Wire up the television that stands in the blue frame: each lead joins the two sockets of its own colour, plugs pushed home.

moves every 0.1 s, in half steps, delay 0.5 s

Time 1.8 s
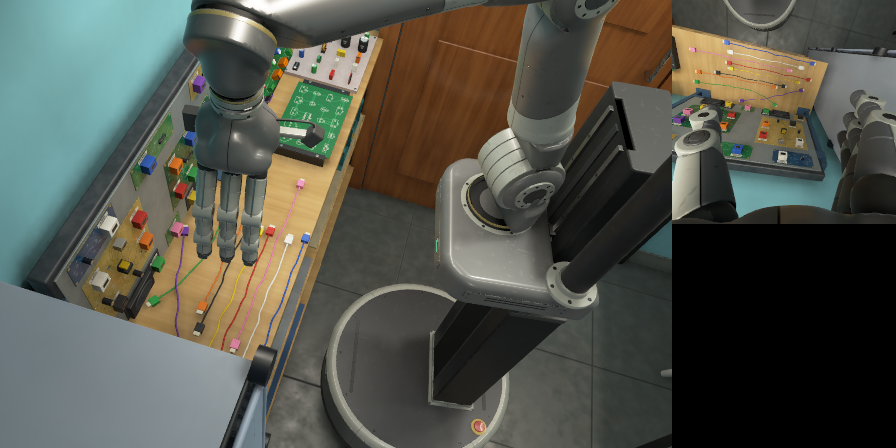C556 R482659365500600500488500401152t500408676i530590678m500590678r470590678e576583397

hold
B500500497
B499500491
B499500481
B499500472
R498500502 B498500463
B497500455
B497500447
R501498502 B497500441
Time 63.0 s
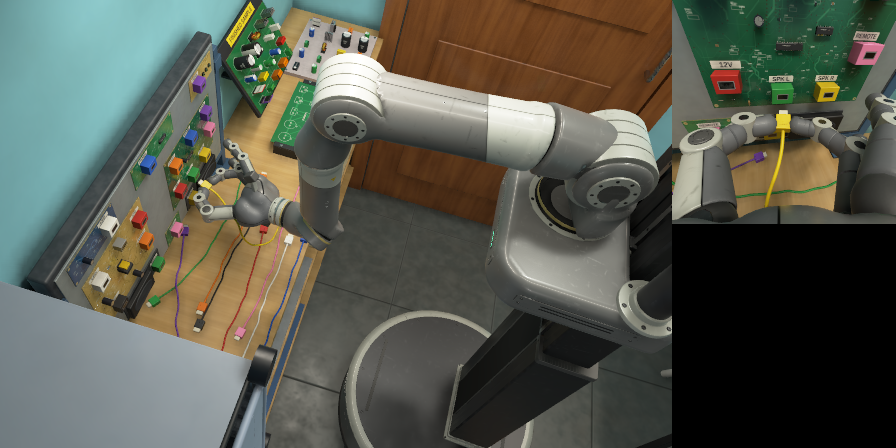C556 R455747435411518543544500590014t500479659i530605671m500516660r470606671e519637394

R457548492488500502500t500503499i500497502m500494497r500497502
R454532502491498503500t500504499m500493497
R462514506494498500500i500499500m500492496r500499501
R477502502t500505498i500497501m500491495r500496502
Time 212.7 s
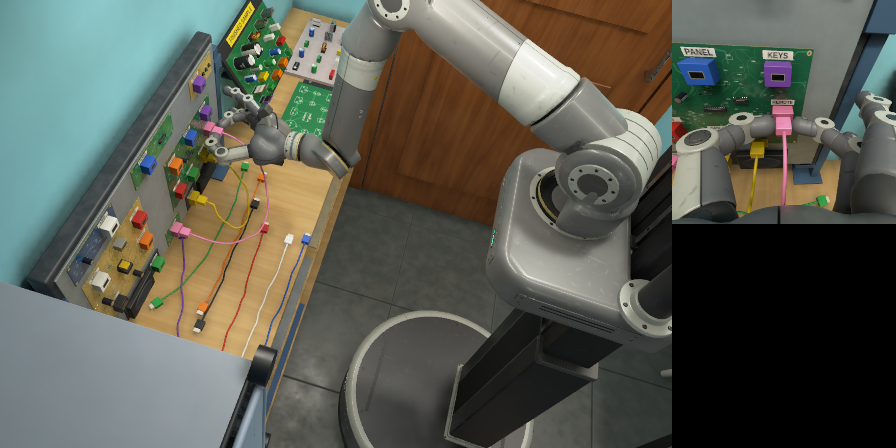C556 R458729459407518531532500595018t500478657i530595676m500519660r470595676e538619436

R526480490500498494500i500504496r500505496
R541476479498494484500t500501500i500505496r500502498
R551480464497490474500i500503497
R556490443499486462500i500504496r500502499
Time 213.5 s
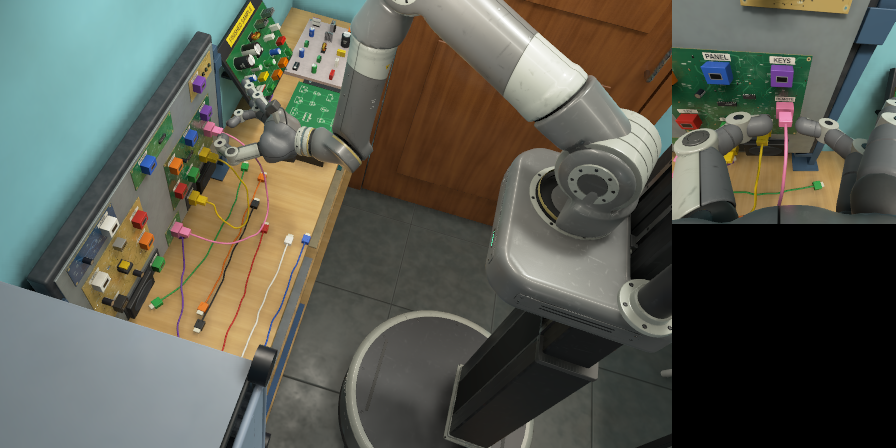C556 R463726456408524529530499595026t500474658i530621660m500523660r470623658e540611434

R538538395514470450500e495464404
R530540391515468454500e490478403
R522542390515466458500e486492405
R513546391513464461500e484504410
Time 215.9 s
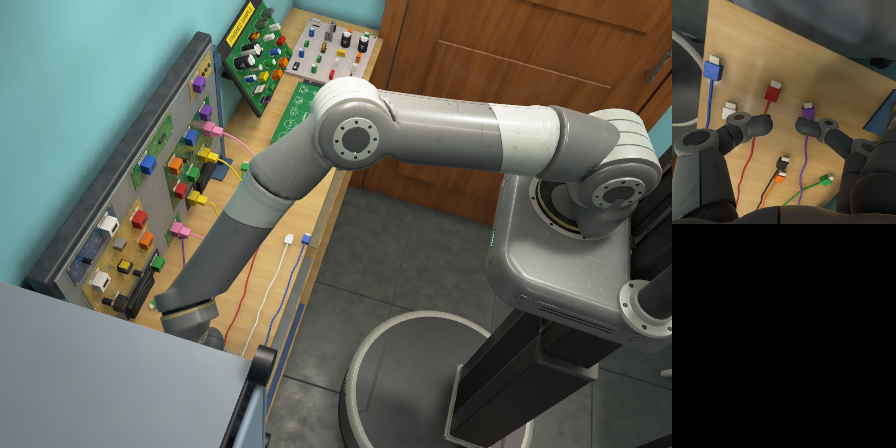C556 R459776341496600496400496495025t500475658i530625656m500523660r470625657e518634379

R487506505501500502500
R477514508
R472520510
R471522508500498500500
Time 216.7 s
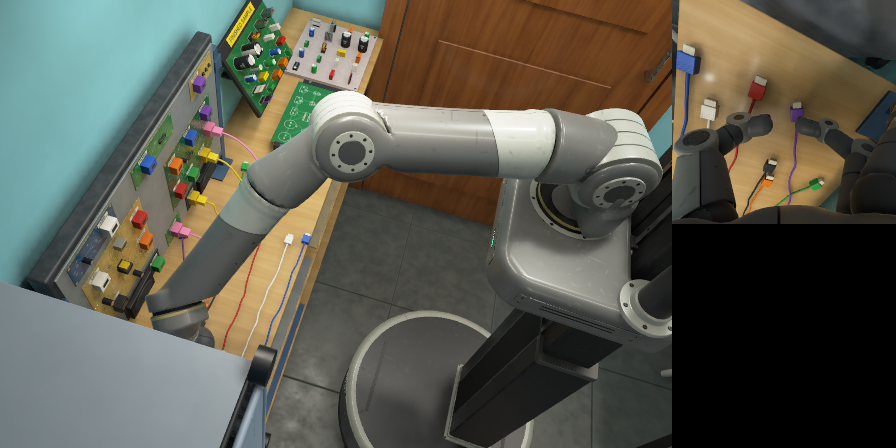C556 R454780342495600496401495491025t500475658i530625656m500523660r470625657e518640379

R496508501i500501500
hold
hold
Rt500504501m500495500
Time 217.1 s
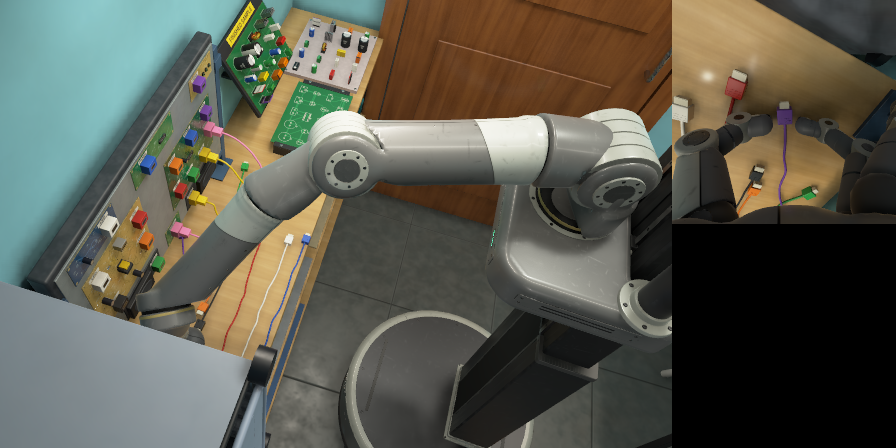C556 R449785344496600496401495490025t500475658i530625657m500523660r470625657e518649378

hold
hold
Rt500503501m500495500
Rm500495500
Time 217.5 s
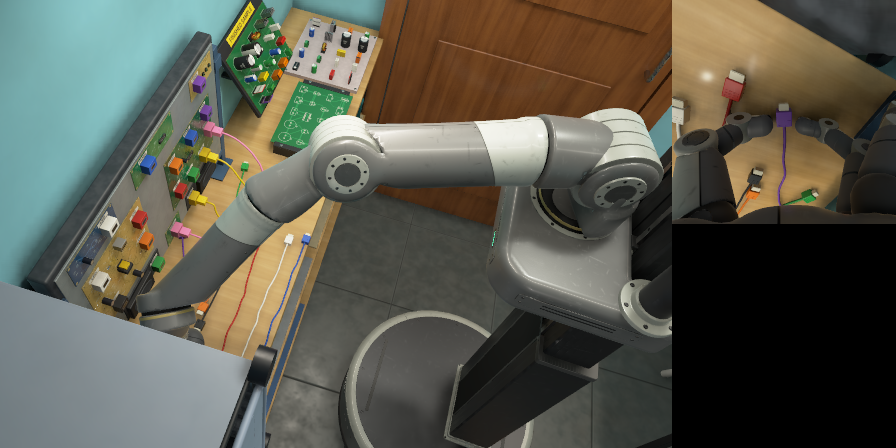C556 R449786344496600496401495490025t500475657i530624658m500523660r470625657e518650378

Rt500499501m500499500
Rt500499500i500501499m500498499r500499501
Rt500501499i500498501m500496497r500495504
Rt500503499i500494505m500494496r500493506
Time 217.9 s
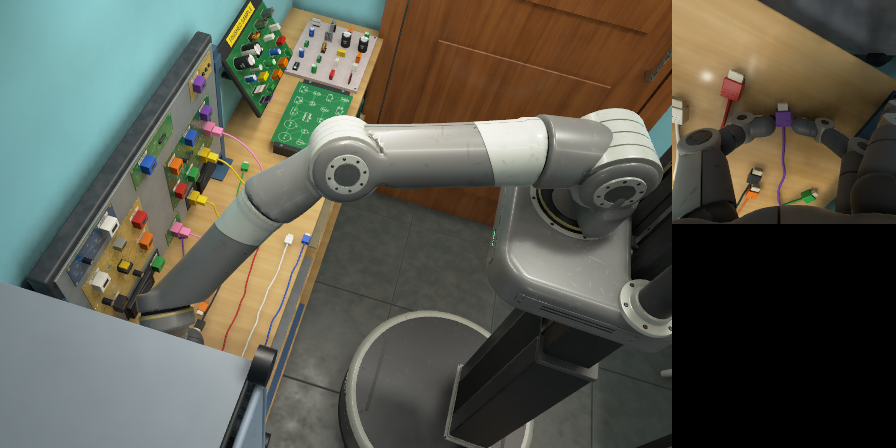C556 R449786344496600496401495490017t500478657i530623659m500519660r470625657e518651378

R500500500i500492506m500494497r500493506
R503496501t500504500i500492506m500494498r500492506
R506490500i500492506r500492506
R512488498t500504499m500494498r500492506
R518484496t500505498i500499501m500493497r500492505
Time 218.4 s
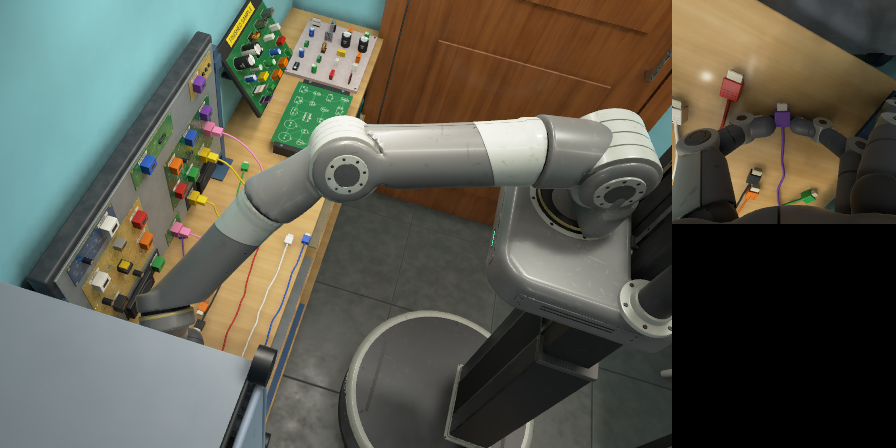C556 R449786344495600496401495490015t500478656i530621660m500517660r470624658e518651378

R523480494r500492505
R523482494r500492505
R520486497r500492505
R510494498r500492505
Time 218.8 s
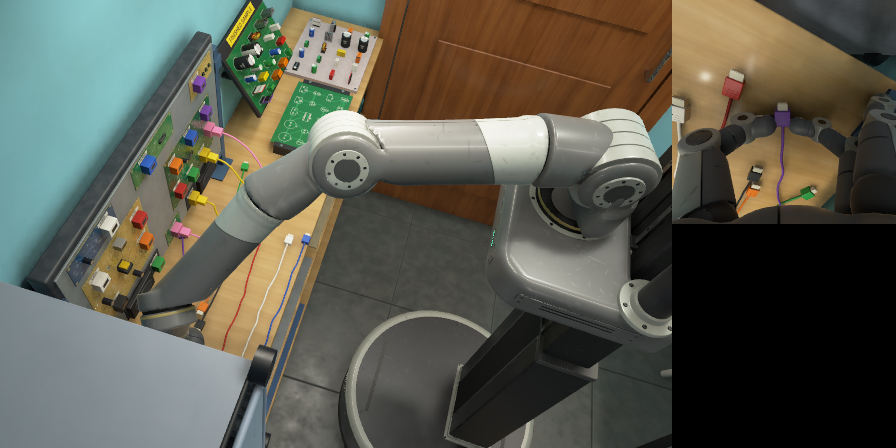C556 R449785344494600496401494490014t500479657i530609669m500516659r470616664e518649378

hold
hold
hold
hold
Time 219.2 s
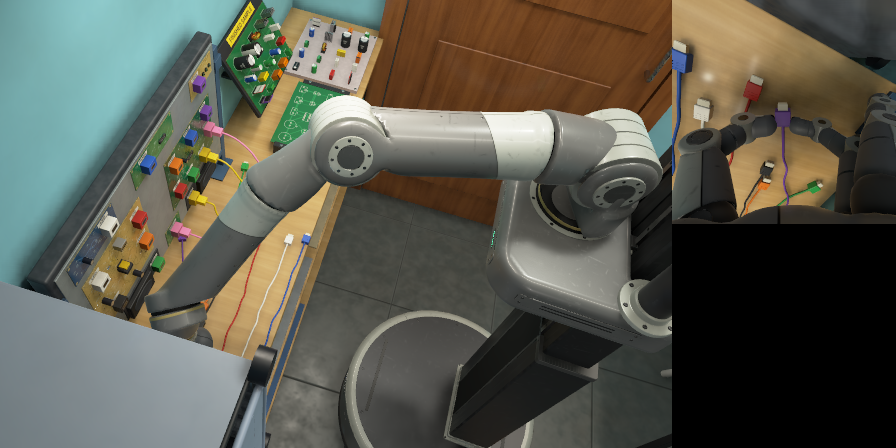C556 R454781343495600496401495490013t500479657i530608670m500516659r470605671e518642378

hold
R499498498
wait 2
R502498499
R514488497498502501500
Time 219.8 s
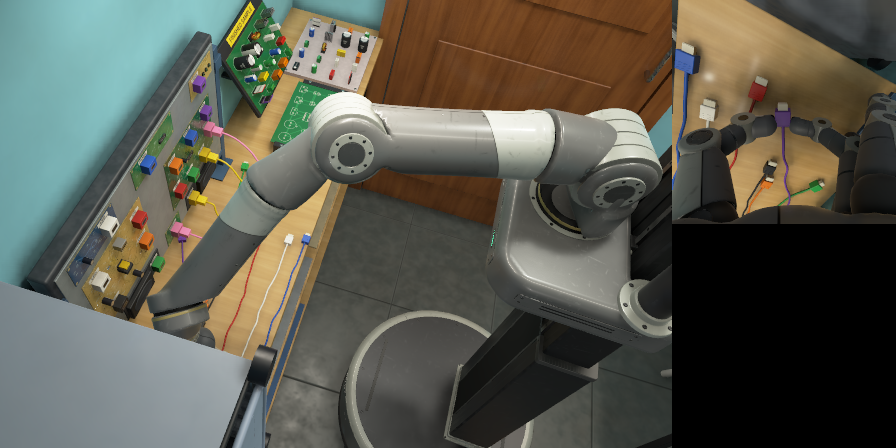C556 R455781342495600496401495490013t500479657i530608670m500516659r470598675e518640378

R530474493497508499500
R540454492493518498500
R544436492487528498500
R538416499481542501500
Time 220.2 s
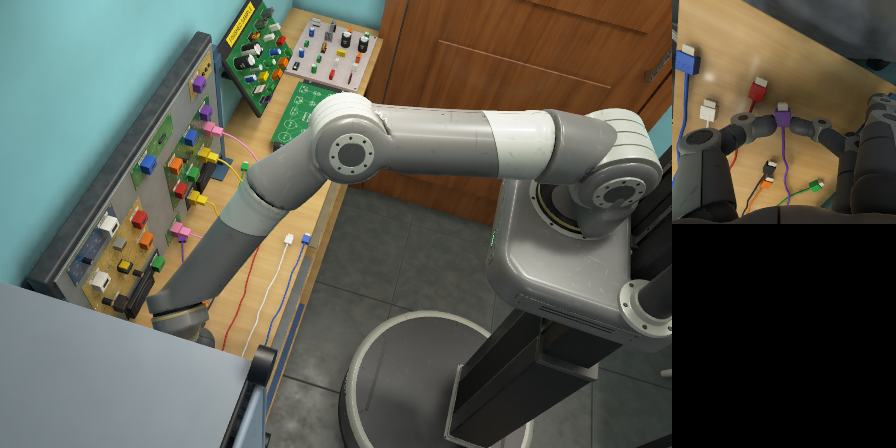C556 R454780342495600496401495490013t500479657i530608670m500516659r470598675e518640378

R527404505477552502500e527402550
R516398509476556504500e535402549
R507398512477558508500e543400535
R499398515478560510500e549402516
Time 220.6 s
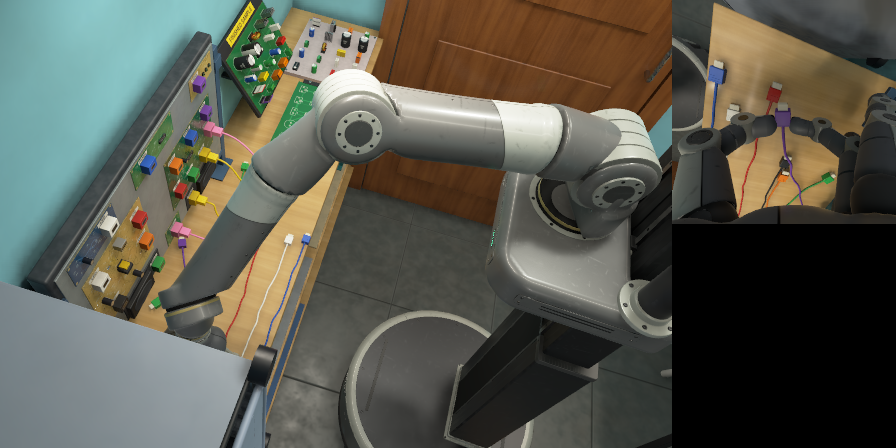C556 R461773340495600492400495501013t500479657i530608670m500516659r470598675e518631380

R495400517479560512500
R492404520480558516500
R490406519483558517500
R490408519485560518500
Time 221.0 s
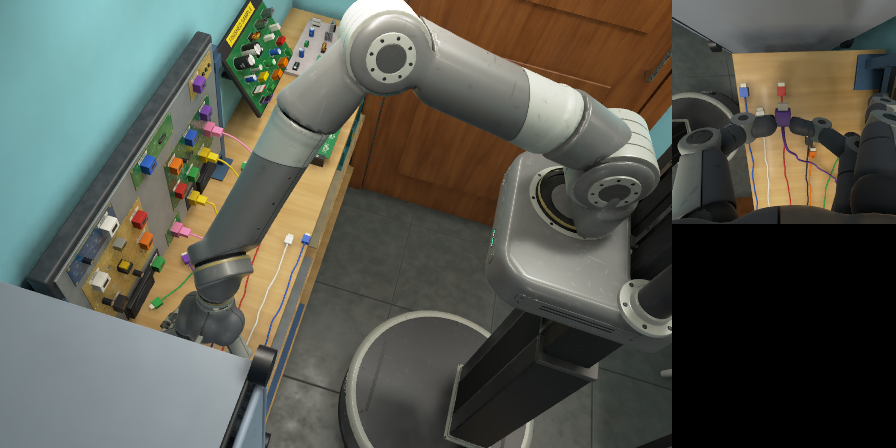C556 R466754341487597481407494535013t500479657i530608670m500516659r470598675e525609388

R489412517487558517500
R488418515489552517500
R488426515493546515500e562458420
R490430512495540515500e561468422
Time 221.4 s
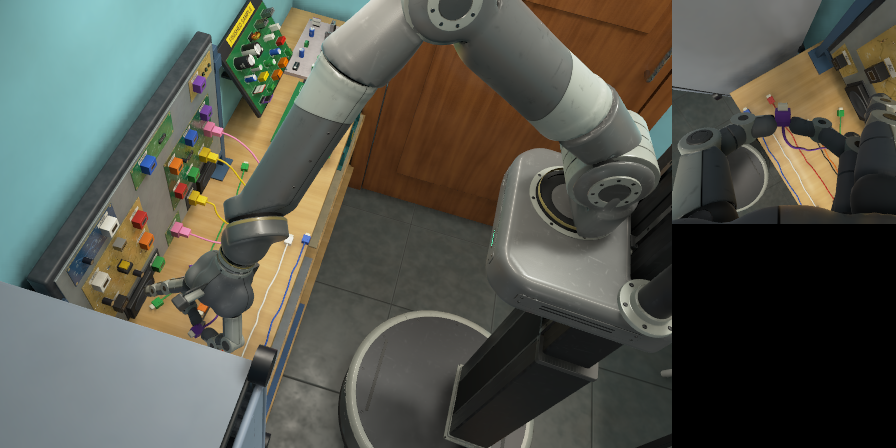C556 R464729345464590477438495578013t500479657i530608670m500516659r470598675e537587388

R492432507498534513500e561474427
R494438502499526509500
R497448499499514504500m500493498r500501499
R498466501501506502500
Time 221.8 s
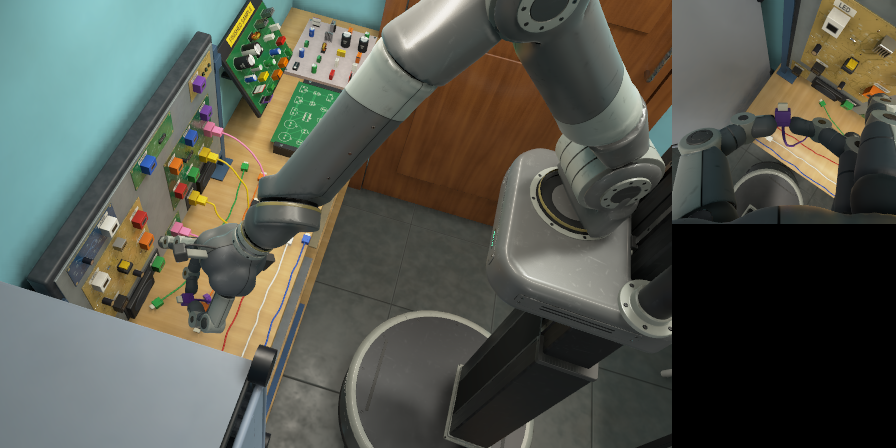C556 R462709349444582488476499597013t500479657i530608670m500516659r470598675e551571372

R498484501503502501500
Rr500498500
hold
R500502500r500497501
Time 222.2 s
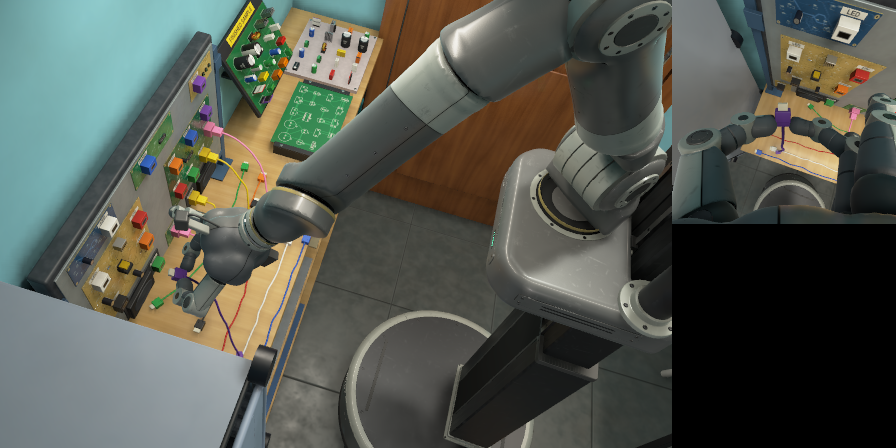C556 R460695351436577499500501600013t500479657i530608670m500516659r470598675e564565359

hold
hold
R501502502
hold
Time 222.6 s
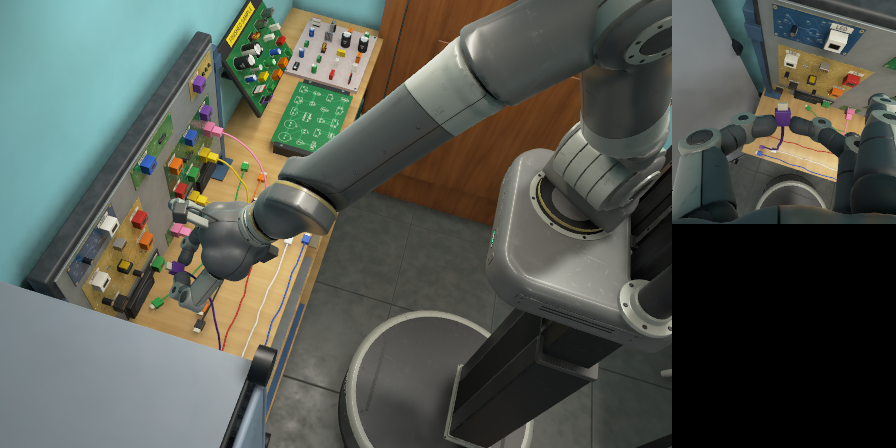C556 R460691351436577501501500600013t500479657i530608670m500516660r470598675e569563355

hold
hold
hold
hold
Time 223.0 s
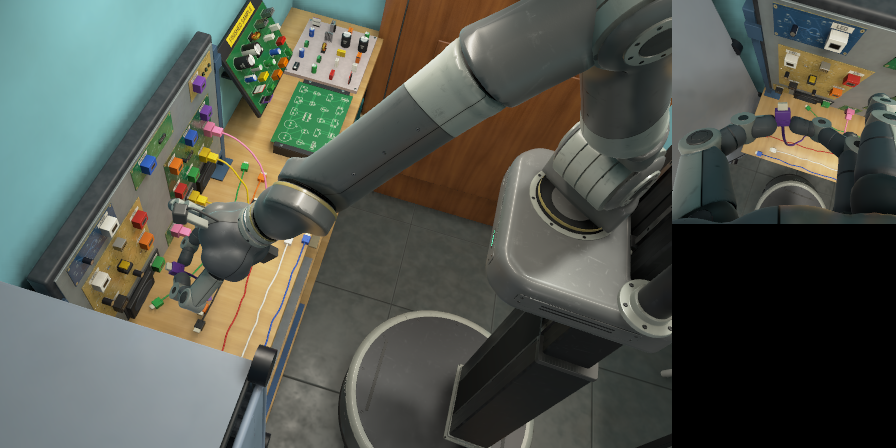C556 R460692351436577501501500600013t500479657i530608670m500516660r470596676e569563355

hold
hold
hold
hold
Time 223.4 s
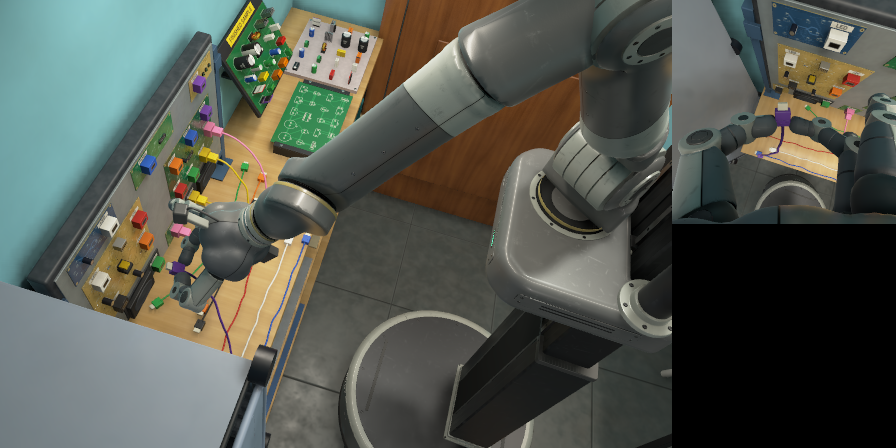C556 R460692352436577501501500600013t500479657i530608670m500516660r470596676e568563355

hold
hold
hold
hold
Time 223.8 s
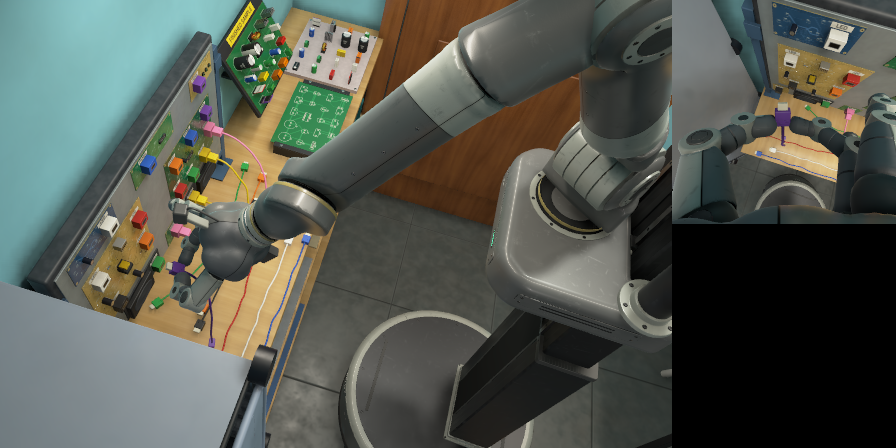C556 R460692351436577501501500600013t500479657i530608670m500516660r470596676e568563355

hold
hold
hold
hold
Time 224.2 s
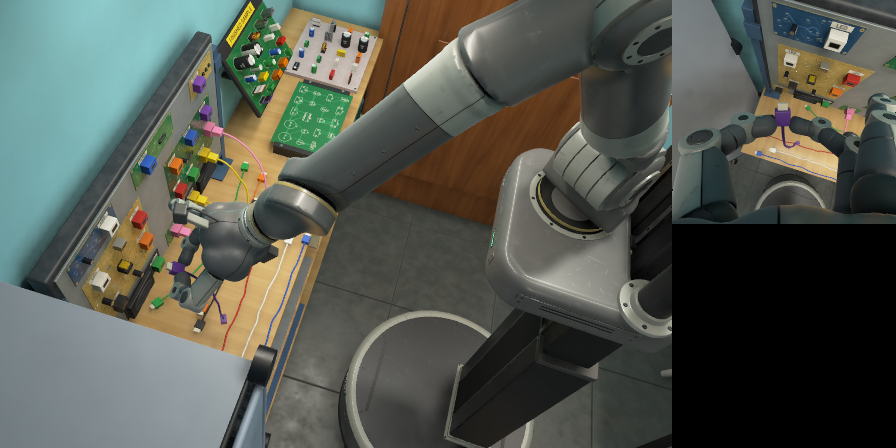C556 R460692352436577501501500600013t500479657i530608670m500516660r470596676e568563355

hold
hold
hold
hold
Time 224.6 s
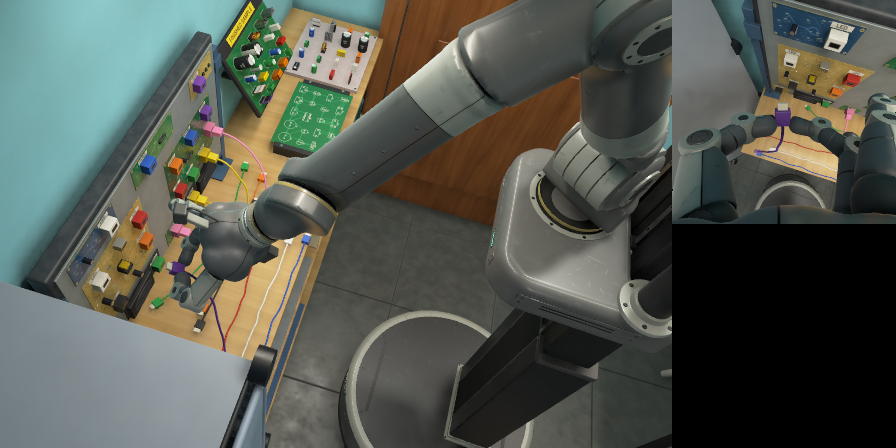C556 R460692351436577501501500600013t500479657i530608670m500516660r470596676e568563355

hold
hold
hold
hold
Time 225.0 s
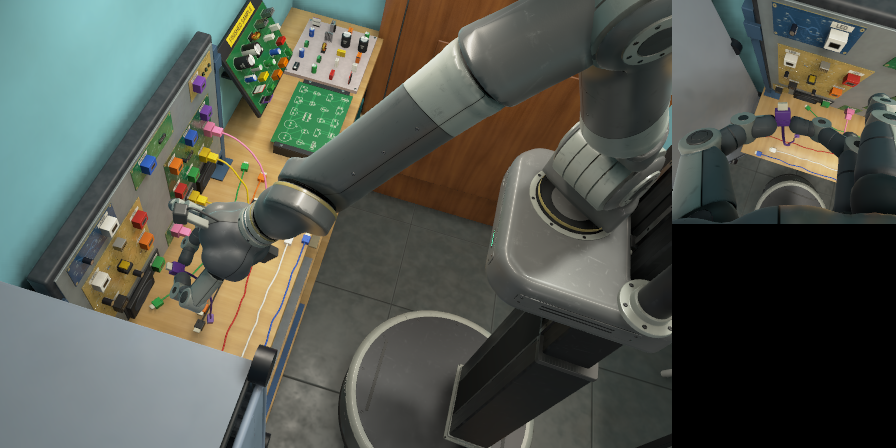C556 R460692351436577501501500600013t500479657i530608670m500516660r470596676e568563355

hold
hold
hold
hold
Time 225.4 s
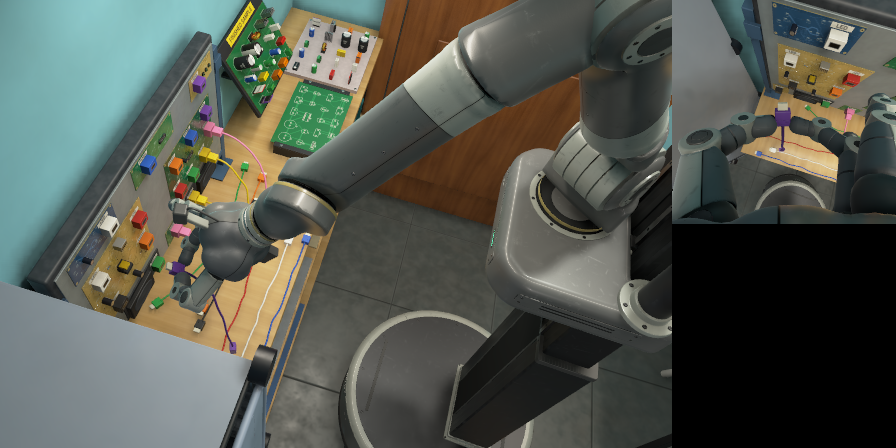C556 R460692351436577501501500600013t500479657i530608670m500516660r470596676e568563355

hold
hold
hold
hold
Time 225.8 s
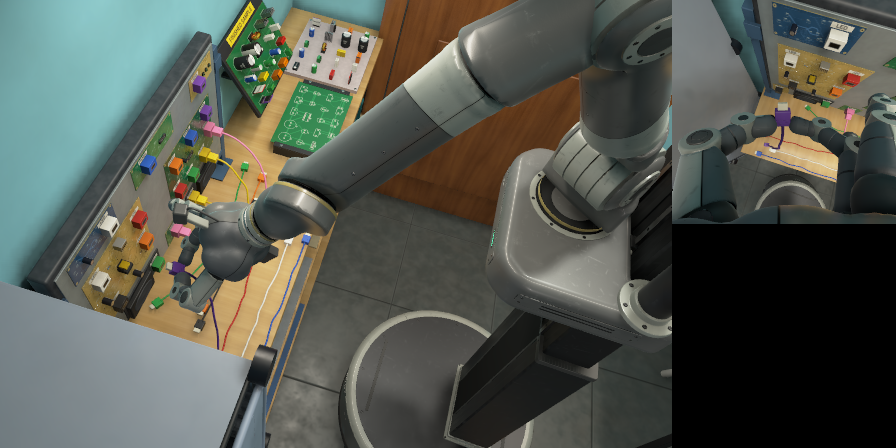C556 R460692351436577501501500600013t500479657i530608670m500516660r470596676e568563355

hold
hold
hold
hold
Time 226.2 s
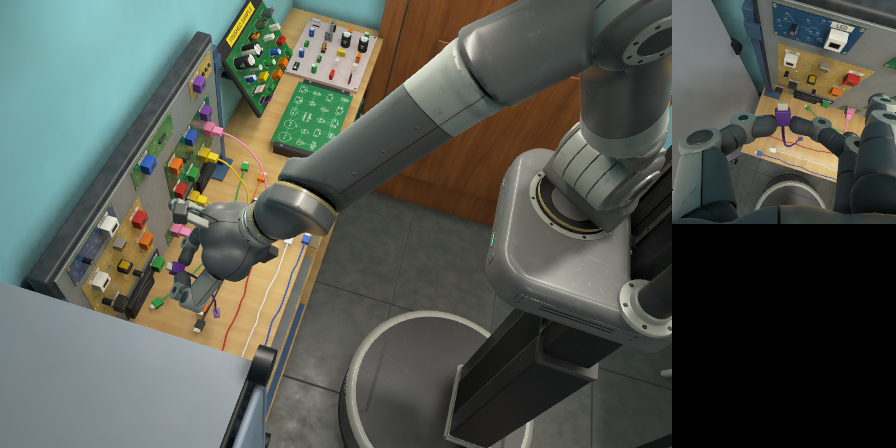C556 R460692351436577501501500600013t500479657i530608670m500516660r470596676e568563355

hold
hold
hold
hold
